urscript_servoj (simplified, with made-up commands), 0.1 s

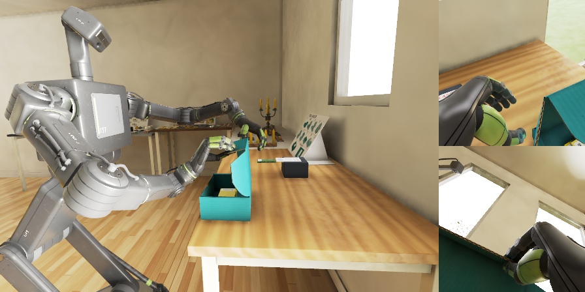R joints 56 29 -100 103 -77 -84 116, 518 -22 217, 97 23 -1, 1 0 100, 0, tips 14 39 124, 21 51 126, 4 52 125, -13 52 122, -27 51 109. L joints 67 49 -61 90 77 -55 38, 589 180 180, -4 -47 -88, -99 11 -1, 44, tips 14 -18 124, 21 -76 125, 4 -76 125, -13 -77 122, -27 -79 109. Torso joints 394. Base. Camera 566 -741 360, -12 98 -18, 99 11 -4
right: servoj([0.9861, 0.5021, -1.7462, 1.7957, -1.3467, -1.4679, 2.0232])
right: rq_move(255)
right: set_thumb([0.014, 0.039, 0.124])
right: set_index([0.021, 0.051, 0.126])
right: set_middle([0.004, 0.052, 0.125])
right: set_ring([-0.013, 0.052, 0.122])
right: set_little([-0.027, 0.051, 0.109])
left: servoj([1.1725, 0.8538, -1.0663, 1.5646, 1.3407, -0.9663, 0.6666])
left: rq_move(139)
left: set_thumb([0.014, -0.018, 0.124])
left: set_index([0.021, -0.076, 0.125])
left: set_middle([0.004, -0.076, 0.125])
left: set_ring([-0.013, -0.077, 0.122])
left: set_little([-0.027, -0.079, 0.109])
set_torso([0.394])
set_base([0.000, 0.000, 0.0000])

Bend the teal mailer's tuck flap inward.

right: servoj([0.9689, 0.4807, -1.7566, 1.7257, -1.3932, -1.4845, 2.0694])
right: set_thumb([0.018, 0.072, 0.106])
right: set_index([0.019, 0.031, 0.116])
right: set_middle([0.005, 0.043, 0.120])
right: set_ring([-0.012, 0.045, 0.119])
right: set_little([-0.026, 0.049, 0.108])
left: servoj([1.1734, 0.8520, -1.0662, 1.5612, 1.3422, -0.9672, 0.6646])
left: set_thumb([0.015, -0.017, 0.124])
left: set_ring([-0.012, -0.076, 0.122])
set_base([0.000, 0.000, 0.0005])
